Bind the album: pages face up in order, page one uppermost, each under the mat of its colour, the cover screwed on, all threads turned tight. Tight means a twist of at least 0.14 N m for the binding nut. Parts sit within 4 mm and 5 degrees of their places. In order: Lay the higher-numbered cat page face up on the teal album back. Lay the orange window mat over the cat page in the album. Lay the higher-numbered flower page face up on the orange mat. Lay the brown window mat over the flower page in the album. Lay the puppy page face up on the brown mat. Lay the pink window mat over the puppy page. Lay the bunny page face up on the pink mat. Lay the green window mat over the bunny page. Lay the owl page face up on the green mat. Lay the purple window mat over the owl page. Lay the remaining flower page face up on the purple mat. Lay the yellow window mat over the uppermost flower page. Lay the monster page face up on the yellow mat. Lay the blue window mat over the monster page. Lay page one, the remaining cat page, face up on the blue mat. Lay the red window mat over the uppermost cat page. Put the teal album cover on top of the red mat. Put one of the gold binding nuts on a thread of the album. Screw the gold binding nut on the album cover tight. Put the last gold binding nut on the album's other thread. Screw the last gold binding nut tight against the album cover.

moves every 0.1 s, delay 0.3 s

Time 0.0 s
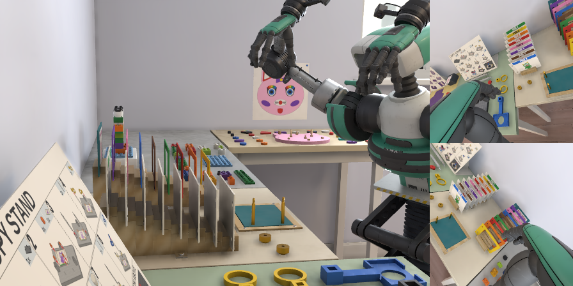C510 R542507600500600499416499446096t515488623i521606624m504606625r487607622l472604602e553507683 L589519520500600500584500555096t515512623i521394624m504394625r487393622l472396602e675514499

hold
R501497501 L501497501
R502491501e497498496 L502491501e494499498
R503483501499500501500e496492495 L502483502499500501500e492496497
R503477501e498485496 L502477502e494489499
R503474502e500482495 L502474502e494485501
R501475502e501482495 L501474501e493485502
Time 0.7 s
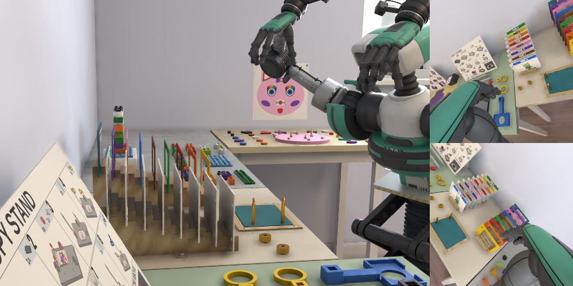C510 R543503600499600499416499446096t515488623i521606624m504606625r487607622l472604602e552505682 L590515520500600500584500555096t515512623i521394624m504394625r487393622l472396602e673513499

R499480500e502483497 L500480500e496486502
R499483499e502484499 L499483499500500500500e500486502
R501482499e502483500 L500482500e500485502
R501480500500500501500e504480501 L501479500e500483503
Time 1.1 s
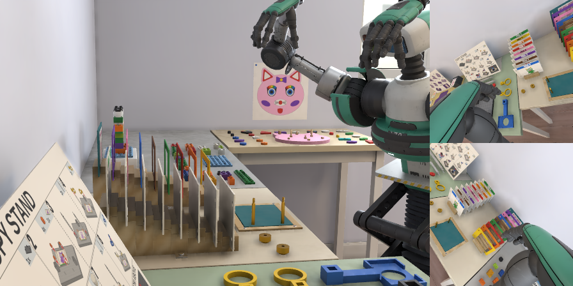C510 R543492601499600498416498446096t515488623i521606624m504606625r487607622l472604602e553497680 L590504521499600500584501555096t515512623i521394624m504394625r487393622l472396602e670506500

R500481501e504481502 L500481500e501483503
R500482500e503482500 L500482500e500484503
R499481499e503481500 L499481500e499483503
R499480499e504479500 L499480500e499482504
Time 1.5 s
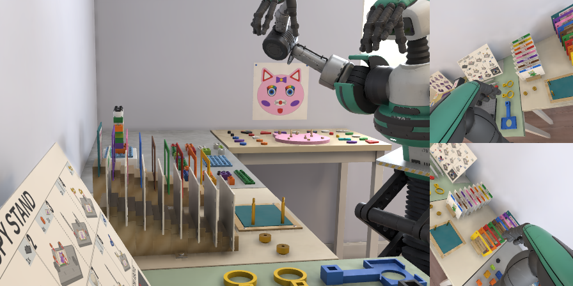C510 R543484601498600499416498446096t515488623i521606624m504606625r487607622l472604602e554489680 L590496521499600500584501555096t515512623i521394624m504394625r487393622l472396602e670499501

R499479500e504480500 L499480500e499483504
R500481500e503481499 L500480500e498485503
R499481499500500499500e503481499 L499481499e496486504
R499481499e503481500 L498482499501500500500e497486504
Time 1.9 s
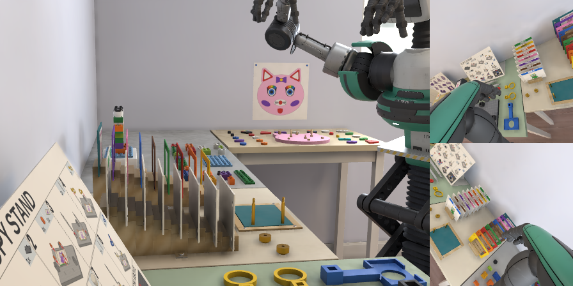C510 R543475601499600499416498446096t515488623i521606624m504606625r487607622l472604602e556481680 L590487521499600500584501555096t515512623i521394624m504394625r487393622l472396602e670491503

R499485499e503483501 L499486499e498487503
R498492499e501490500 L499491499500500499500e496494502
R498498499501500500500e499498498 Le493503501
L498500499
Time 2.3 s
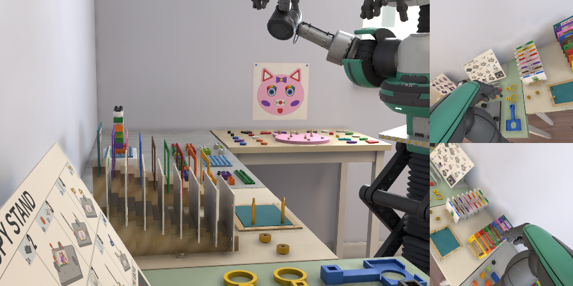C510 R543467600500600499416499446096t515488623i521606624m504606625r487607622l472604602e557473680 L590480520499600501584500555096t515512623i521394624m504394625r487393622l472396602e669485504

hold
hold
hold
hold
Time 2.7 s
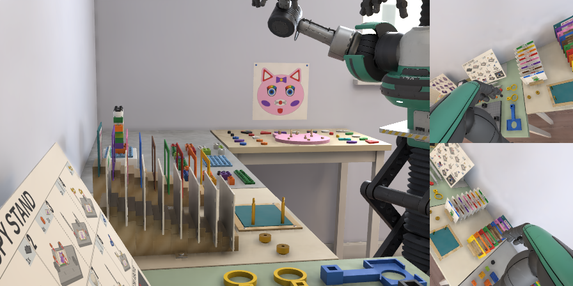C510 R542467600500600500416500446096t515488623i521606624m504606625r487607622l472604602e557472679 L589480520500600500584499555096t515512623i521394624m504394625r487393622l472396602e667486504

B503500497
B507500493
B513500488
B519499483
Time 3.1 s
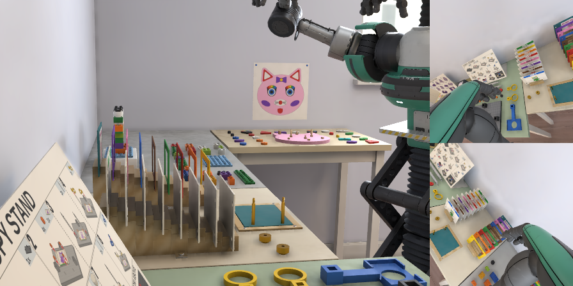C510 R542467600500600500416499446096t515488623i521606624m504606625r487607622l472604602e556472680 L589479520500600500584500555096t515512623i521394624m504394625r487393622l472396602e666486504

B524499477
B527499473
B531499470
B534498468
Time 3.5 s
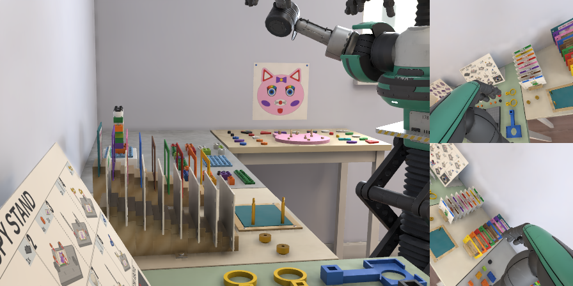C510 R534467602499600500413499450096t515488623i521606624m504606625r487607622l472604602e553472681 L577479520500600500586500550096t515512623i521394624m504394625r487393622l472396602e653486500

B537498465
B538498463
B539498462
B539498463
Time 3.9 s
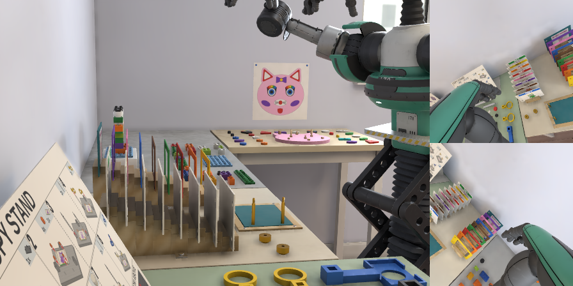C510 R520467608499600500409499459096t515488623i521606624m504606625r487607622l472604602e546472684 L555479522500600500591500542096t515512623i521394624m504394625r487393622l472396602e629486495

B538498464
B537498465
B535498467
B532499469
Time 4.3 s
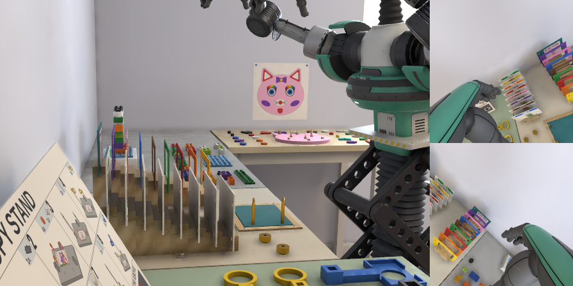C510 R504467616500600500405500469096t515488623i521606624m504606625r487607622l472604602e538472689 L528480527500600500595499531096t515512623i521394624m504394625r487393622l472396602e599486492

B527499473
B523499477
B519499482
B514500487
